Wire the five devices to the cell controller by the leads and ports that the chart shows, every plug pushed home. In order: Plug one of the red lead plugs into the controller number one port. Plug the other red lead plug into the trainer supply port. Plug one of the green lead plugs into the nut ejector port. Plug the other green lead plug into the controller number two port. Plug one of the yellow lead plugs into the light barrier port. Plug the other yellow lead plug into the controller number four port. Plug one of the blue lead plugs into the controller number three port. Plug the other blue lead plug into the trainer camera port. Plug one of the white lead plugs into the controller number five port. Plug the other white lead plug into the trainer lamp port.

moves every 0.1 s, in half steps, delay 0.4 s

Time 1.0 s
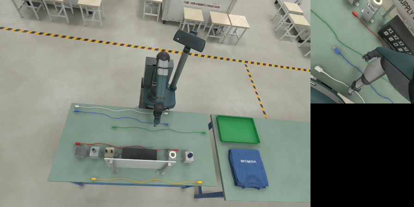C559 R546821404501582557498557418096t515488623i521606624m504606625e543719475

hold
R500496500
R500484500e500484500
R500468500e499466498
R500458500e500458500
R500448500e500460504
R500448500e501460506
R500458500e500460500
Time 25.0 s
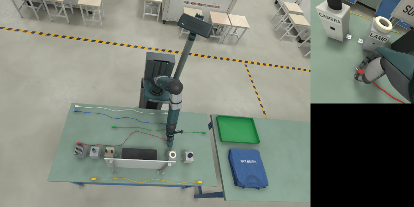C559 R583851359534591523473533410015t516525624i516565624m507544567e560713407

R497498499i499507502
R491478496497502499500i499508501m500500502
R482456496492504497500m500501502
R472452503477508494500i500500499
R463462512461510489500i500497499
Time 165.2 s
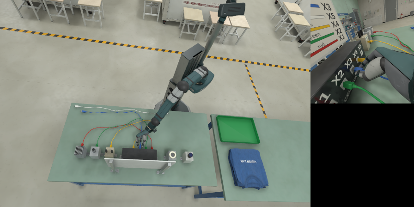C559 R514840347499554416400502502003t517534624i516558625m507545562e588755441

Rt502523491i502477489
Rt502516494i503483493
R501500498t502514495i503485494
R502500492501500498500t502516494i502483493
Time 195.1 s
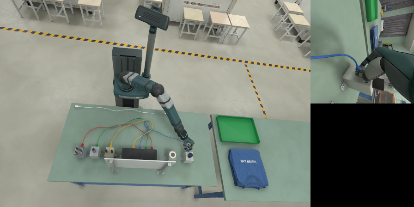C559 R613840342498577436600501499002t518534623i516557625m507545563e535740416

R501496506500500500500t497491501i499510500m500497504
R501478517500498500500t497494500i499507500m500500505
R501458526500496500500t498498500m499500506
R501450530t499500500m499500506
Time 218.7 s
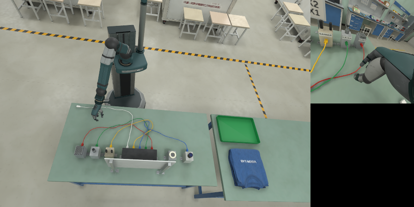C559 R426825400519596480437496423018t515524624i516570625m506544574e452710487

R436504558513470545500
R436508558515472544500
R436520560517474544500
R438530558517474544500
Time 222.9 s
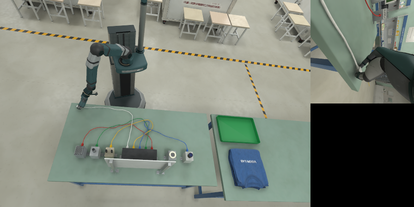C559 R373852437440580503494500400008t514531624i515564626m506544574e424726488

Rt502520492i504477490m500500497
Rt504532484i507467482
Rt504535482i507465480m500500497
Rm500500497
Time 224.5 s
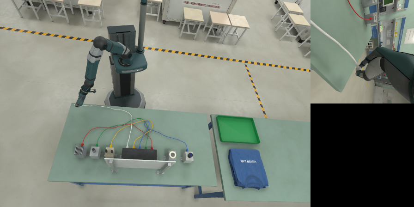C559 R373835431440580502497500400002t515535624i518559626m506544564e431715494

hold
hold
Rt504516495
hold
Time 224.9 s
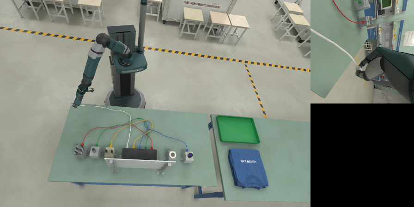C559 R372824425440580500499500400002t515535624i518559626m506545562e435710496

hold
hold
hold
hold
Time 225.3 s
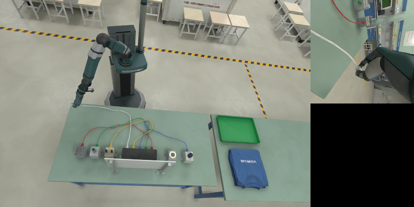C559 R372824425440580500499500400002t516535624i518559626m506545562e435710496

B501500500
B509500500
B524500500
Rt504517494i500482493 B539500497
R501502494502500500500 B548499495
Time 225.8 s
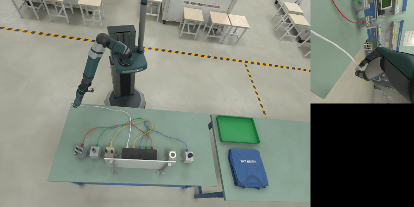C559 R373824424440580500499500400003t516534624i518558626m506545562e435711496

B551499496
B547499498
B538500499
B524500500
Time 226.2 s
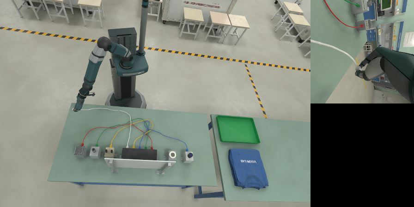C559 R377824410440580500500500400003t518534624i516558626m506545562e440710481

hold
hold
Rt500517494i503483494
hold
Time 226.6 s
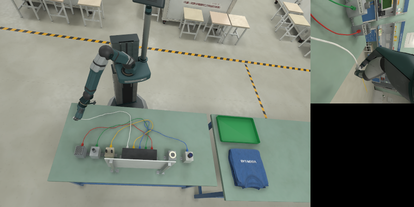C559 R382824394440580501499500400003t519534624i516558626m506545562e444710468

hold
hold
hold
hold
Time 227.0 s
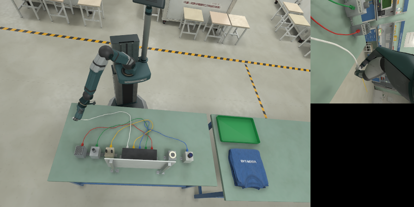C559 R381824395440580501499500400003t518534624i516558626m506545562e444710466

R532500485502492500500
R566500471504484501500
R593500459506476501500
R610500451509472503500
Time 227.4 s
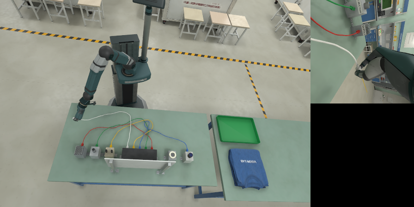C559 R382824394440580500499500400003t518534624i516559626m506545562e444710466

R618500449509470503500t500519493i504481492
R620500451509468503500t500522491i504477490
R622500455506470501500t500526489i504474488
R625500458506470501500t503529487i503471485
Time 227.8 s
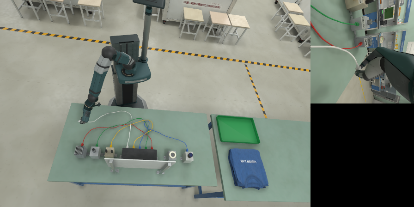C559 R400824386440580494516505401003t518534624i516559626m506545562e452709463

R628502466506470501500t505531486i503468483
R631502471504470501500t508534483i506465481
R632500479502470502500
R634500487502472502500
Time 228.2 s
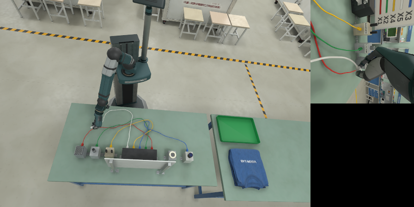C559 R422824377440579486535510407002t514535624i518558626m506545562e459708461

R635502493502472500500
R633502497502472500500
R633502497502472500500
R633500497502472502500
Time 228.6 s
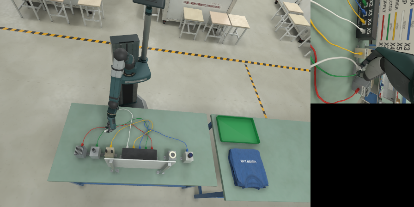C559 R450824372443578475555513418001t514535624i516558626m506545562e469707459

R633500497502472502500
R635502497502472500500
R635502499500472500500
R634502499500472500500
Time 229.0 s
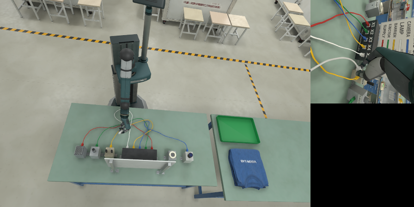C559 R481824371450578463573516433001t514535624i516558626m506545562e482706459

R634502499502474502500
R634502499502474502500
R634502499500474500500
R634500499500476500500
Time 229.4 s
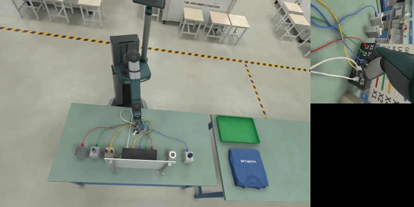C559 R506825370456578455584517448001t514535624i516558626m506545562e489707459

R634500501500476500500t508534483
R634502501500476502500
R632502500500478502500
R629504496500480500500
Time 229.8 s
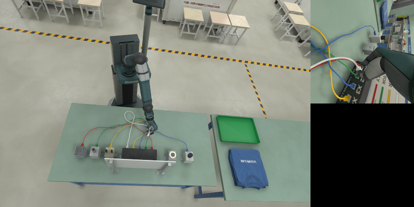C559 R537825369466578448593519467001t514535624i516558626m506545562e503711457

R621520483500484500500
R606540467500486502500
R577552450501492504500
R546554442501496504500
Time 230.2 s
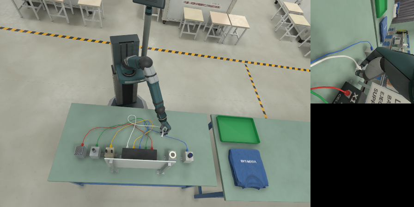C559 R562825369473578444596520481002t517535624i516558626m506545562e511716456

R521540450498498502500
R506524461
R500512476498500500500
R498506488
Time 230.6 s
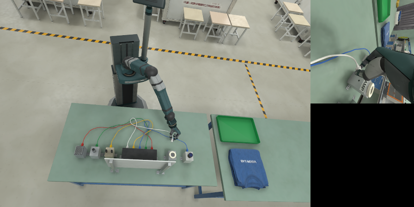C559 R581834360475578442597523490001t518535624i516558626m506545562e523732450

R499502494t503531485i507468483
R499502496500500500500t501525490i505474489
Rt500517494i503482493m500500499
Rt500516494i503483493
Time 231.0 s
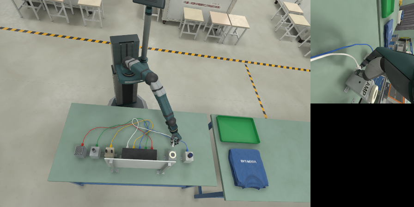C559 R583839353474577442596524490001t518535624i516558626m506545562e525743444

Ri503482493m500500501
Rm500500501
hold
hold
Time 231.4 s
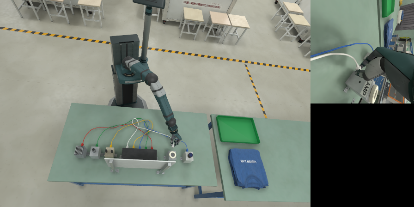C559 R583839352474577442596525490002t518535624i516559626m506545561e525744444

R498500500
hold
hold
R498500500t499517494
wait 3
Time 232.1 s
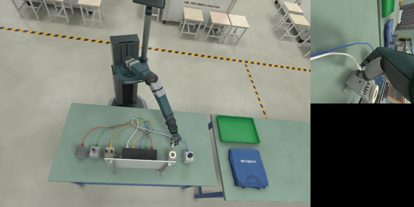C559 R583839352474577442596525490002t518535624i516559626m506545562e525744444

hold
hold
R490500487502494510500
R482502476503488518500
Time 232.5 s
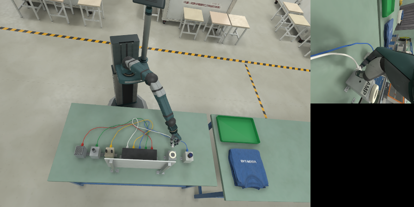C559 R583839352474577442596525490002t516535624i516559626m506545562e525744444

R484504478502488516500t502518493i504480492
R488502486500490512500t502522492i504477490
R491500491499494506500t502521493i503478491
R495500495500498502500t502516495i500482493
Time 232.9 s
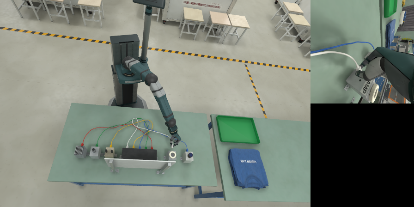C559 R581840349472576441595531494002t515535624i516559626m506545562e525747443

R497500496t505515495i496482493
Rt509514495i492482492
R500500500500500500500t511515495i498482493
R500500500
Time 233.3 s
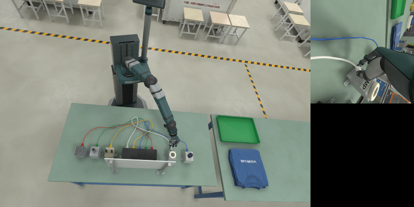C559 R579840347471574440593536499000t512537623i527556626m506545562e524749442

Rt505518494i503484494
hold
hold
Rt500518494i503483494
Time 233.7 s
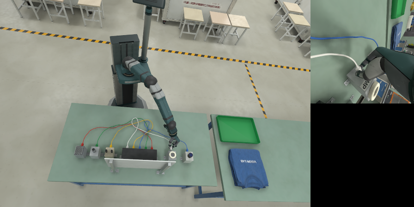C559 R579840347470574440593537499003t517534624i516558626m506545562e524749441

hold
R500500498503498504500
R501498494505496507500
R501500492505496507500
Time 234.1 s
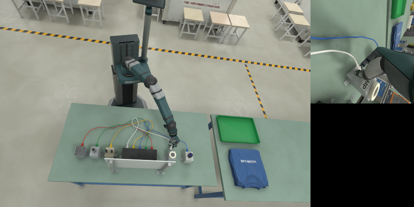C559 R579840347470574440593537499003t519534624i516558626m506545562e524749441

R500500490
R498500488
R498498490
R497500492
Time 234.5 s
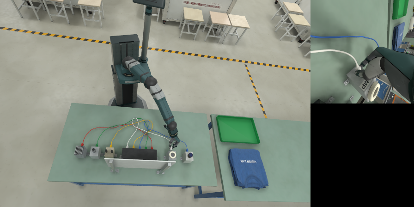C559 R579840346469575441592540503002t518535624i517559626m506545562e525752440

R497498494500500500500i502480492
R495498495t501521492i503476490
Rt502525489i505473487
Rt502528487i506470485
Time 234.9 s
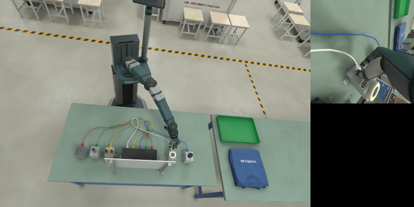C559 R579840344468575442591541503002t518535624i517559626m506545562e525755440

R497498494t503531485i505467483
Rt504534483i507465481
hold
hold
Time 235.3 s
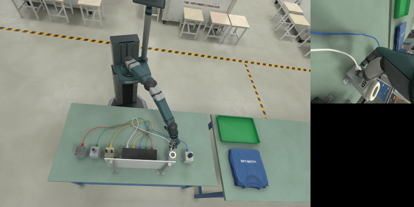C559 R579840344468575442591541503002t517535624i517558626m506545562e525755440

R495500493
R494498489500500500500
R492498485
R491498481
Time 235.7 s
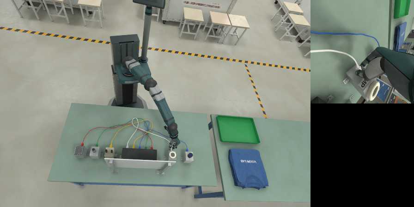C559 R579840344468575442591541503001t517536624i516558626m506545562e525755439

R489498481498500500500
R487498480
R491498479
R493498483
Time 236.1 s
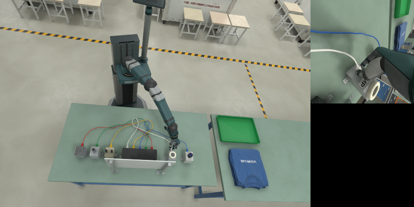C559 R579840343468575442591542503001t517536624i516559626m506545562e525757439

Rt502532484i507464480
hold
R492498485
hold
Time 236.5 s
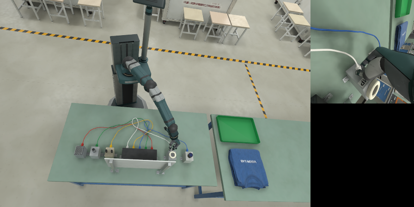C559 R579840342468575442591542503001t518536624i516559626m506545562e525759439

Rt501528487i505468484
R492498489t500512496i502486495
R495498493t500499500i500501500
R495500495500500500500t500497500i500502500
R500500498t499495500i499503499
R500500502t498487500i499509498m500499504
